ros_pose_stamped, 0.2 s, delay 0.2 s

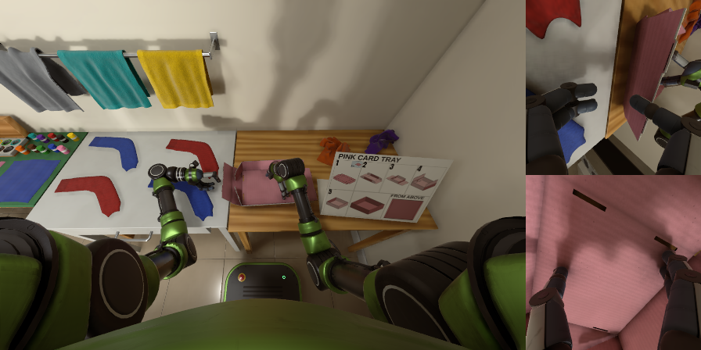R 524 -66 16, 0 -1 -100, -82 -58 1, 126, tips 0 -76 145, 12 74 146, -12 75 146. L 509 215 51, 4 -74 -68, 4 -67 74, 40, tips 0 29 129, 12 -28 131, -12 -28 131. Base. Head 0 57. Camera 100 1 770, 54 0 -84, 0 -100 0
right_pose: {position: {x: 0.5240, y: -0.0660, z: 0.0158}, orientation: {x: 0.888, y: -0.459, z: 0.001, w: 0.005}}
right_gripper: {position: 0.1261}
right_thumb: {thumb_x: 0.0000, thumb_y: -0.0756, thumb_z: 0.1451}
right_index: {index_x: 0.0115, index_y: 0.0743, index_z: 0.1463}
right_middle: {middle_x: -0.0115, middle_y: 0.0745, middle_z: 0.1461}
left_pose: {position: {x: 0.5093, y: 0.2154, z: 0.0515}, orientation: {x: 0.915, y: 0.026, z: 0.013, w: 0.403}}
left_gripper: {position: 0.0403}
left_thumb: {thumb_x: 0.0000, thumb_y: 0.0294, thumb_z: 0.1294}
left_index: {index_x: 0.0115, index_y: -0.0284, index_z: 0.1306}
left_middle: {middle_x: -0.0115, middle_y: -0.0277, middle_z: 0.1306}
base: {forward: 0.0000, left: 0.0000, turn_left: 0.000}
head: {pan: -0.001, tilt: 1.002}

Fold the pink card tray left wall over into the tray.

right_pose: {position: {x: 0.5227, y: -0.0667, z: 0.0066}, orientation: {x: 0.888, y: -0.459, z: -0.005, w: 0.014}}
right_thumb: {thumb_x: 0.0000, thumb_y: -0.0745, thumb_z: 0.1464}
right_index: {index_x: 0.0115, index_y: 0.0740, index_z: 0.1464}
right_middle: {middle_x: -0.0115, middle_y: 0.0740, middle_z: 0.1464}
left_pose: {position: {x: 0.5115, y: 0.2072, z: 0.0494}, orientation: {x: 0.913, y: 0.027, z: 0.012, w: 0.407}}
left_gripper: {position: 0.0405}
left_thumb: {thumb_x: 0.0000, thumb_y: 0.0295, thumb_z: 0.1294}
left_index: {index_x: 0.0115, index_y: -0.0280, index_z: 0.1305}
left_middle: {middle_x: -0.0115, middle_y: -0.0287, middle_z: 0.1306}
